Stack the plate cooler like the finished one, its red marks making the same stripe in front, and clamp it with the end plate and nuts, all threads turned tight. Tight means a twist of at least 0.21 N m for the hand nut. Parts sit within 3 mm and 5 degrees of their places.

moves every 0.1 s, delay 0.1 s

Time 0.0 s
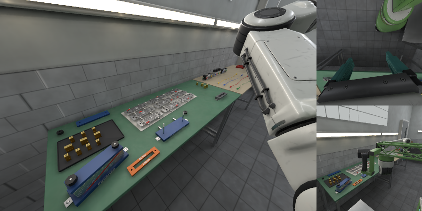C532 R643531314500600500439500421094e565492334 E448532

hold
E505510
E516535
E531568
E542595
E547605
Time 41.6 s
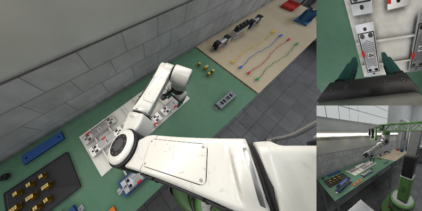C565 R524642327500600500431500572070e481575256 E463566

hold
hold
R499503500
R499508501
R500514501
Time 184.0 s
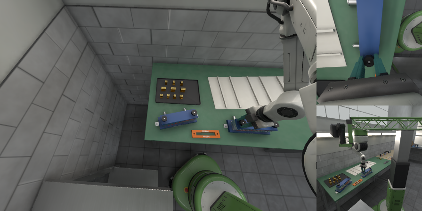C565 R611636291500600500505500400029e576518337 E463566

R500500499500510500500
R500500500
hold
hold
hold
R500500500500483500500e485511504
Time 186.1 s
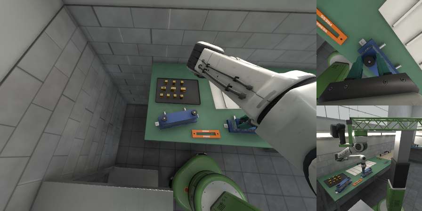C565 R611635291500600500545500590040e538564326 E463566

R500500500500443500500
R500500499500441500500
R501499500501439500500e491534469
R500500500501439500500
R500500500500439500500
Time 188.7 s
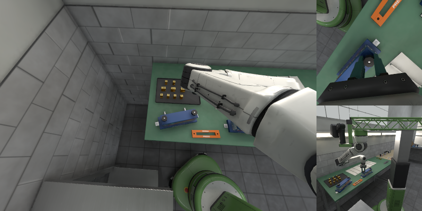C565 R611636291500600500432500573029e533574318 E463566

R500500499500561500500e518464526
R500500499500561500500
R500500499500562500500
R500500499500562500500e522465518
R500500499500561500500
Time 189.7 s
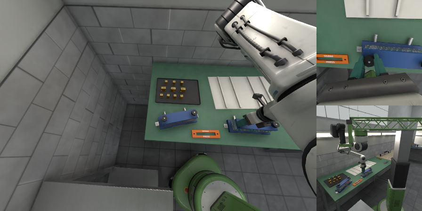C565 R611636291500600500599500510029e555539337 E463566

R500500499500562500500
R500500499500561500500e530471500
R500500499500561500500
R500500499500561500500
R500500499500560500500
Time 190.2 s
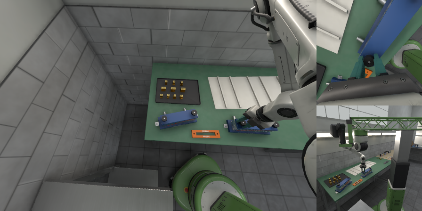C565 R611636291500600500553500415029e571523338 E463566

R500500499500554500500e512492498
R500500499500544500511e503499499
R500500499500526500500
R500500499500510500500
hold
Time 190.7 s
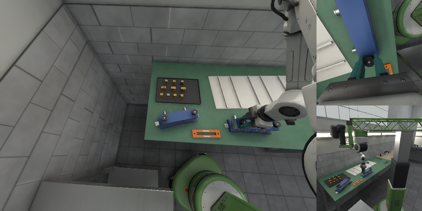C565 R611635291500600500481500402034e577516337 E463566

hold
hold
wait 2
R500499500500484500500e480515505
R500499500500466500500
R499500500500453500500
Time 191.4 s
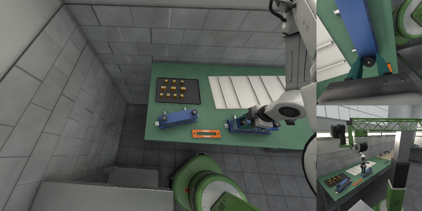C565 R612635291500600500489500401040e575518337 E463566

R501500500500447500500
R501500500500443500500
R500500501500442500500
R500500500500443500500
R500500500500443500500e476528495
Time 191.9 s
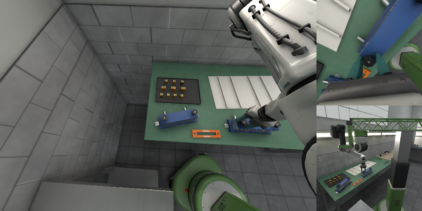C565 R612634291500600500575500434040e559533338 E463566

R500500499500442500500
R500500500500442500500
R500500500501443501500e481531489
R500500500500443501500
R500500500500442500500e481530486
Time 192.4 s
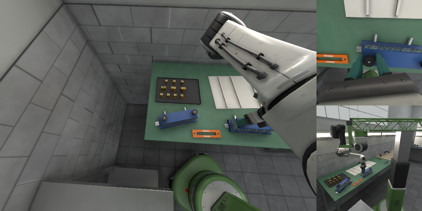C565 R612634291500600500595500531040e547548334 E463566

R500500500501442500500
R500500500501443500500
R500500499500443500500
R500500499500442500500e487527481
R500500500500444500500
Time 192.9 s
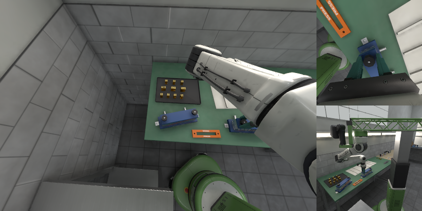C565 R612634291500600500521500598040e536566325 E463566

R500500500500450500500e491523481
R500500499500458500480
R500500500500475501500
hold
R500500500500499500500
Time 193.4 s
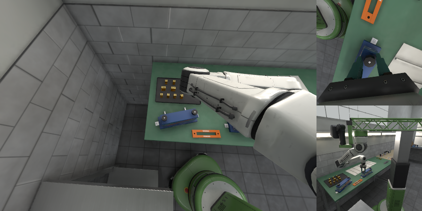C565 R612635291500600500444500583036e532577316 E463566

hold
hold
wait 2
R500500500500516500500
R500500500500534500500
R500500500500547500500e511471524
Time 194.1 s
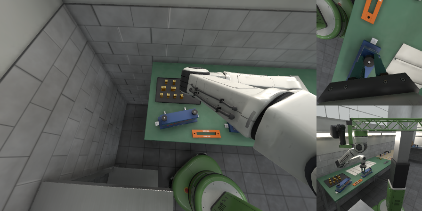C565 R612635291500600500450500587029e533576317 E463566

R500500500500553500500
R500500500500556500500
R500500500500557500500e517466522
R500500500500557500500
R500500500500557499500
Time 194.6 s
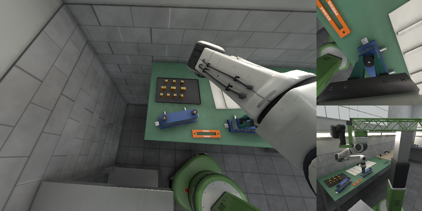C565 R612635291500600500541500591029e540560329 E463566

R500500500500558499500e522467514
R500500500500558500500
R500500500500557500500
R500500500500557499500
R500500500500557499500e523470507
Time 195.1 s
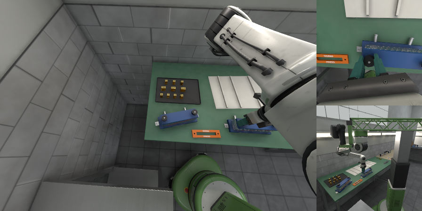C565 R611635291500600500599501511029e551543336 E463566

R500500500500558499500
R500500500500558500500
R500500500500557500500e525473502
R500500500500551500500
R500500500500542500500
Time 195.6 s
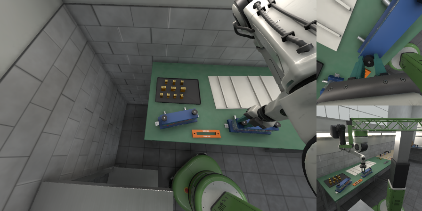C565 R611635291500600500561500420029e564528339 E463566

R500500500500526500500
hold
hold
hold
R500500500500501500519
hold
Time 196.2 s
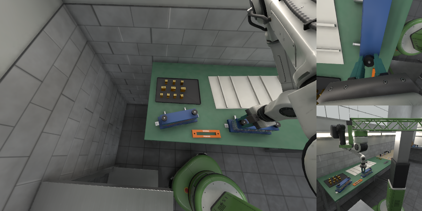C565 R611635291500600500525500403029e569524338 E463566

hold
hold
hold
hold
hold
hold
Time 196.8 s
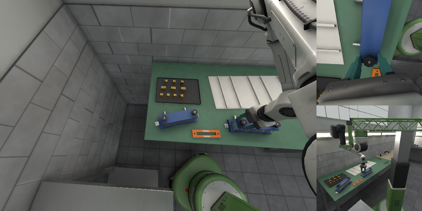C565 R611635291500600500525500403048e569524338 E463566

R500496499500500500507
R500491499
R502482501e500483501
R505471504
R511462509
R517460514
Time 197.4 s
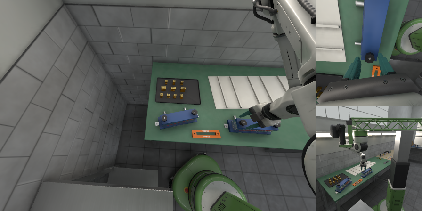C565 R612628292500600500525500403055e568517338 E463566

R518466514e499469497
R512476509
R506487504
hold
hold
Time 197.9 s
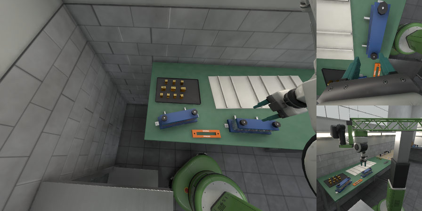C565 R619612297500600500525500403055e567504337 E463566

R500500500
hold
hold
hold
hold
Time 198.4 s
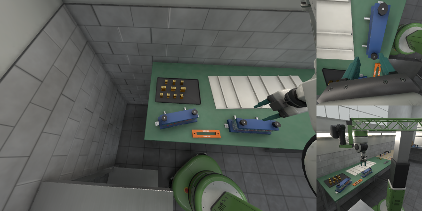C565 R619612297500600500525500403055e567504337 E463566

hold
hold
hold
hold
hold
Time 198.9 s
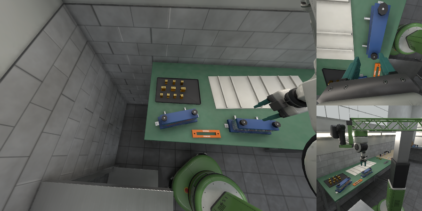C565 R619612297500600500525500403055e567504337 E463566

done
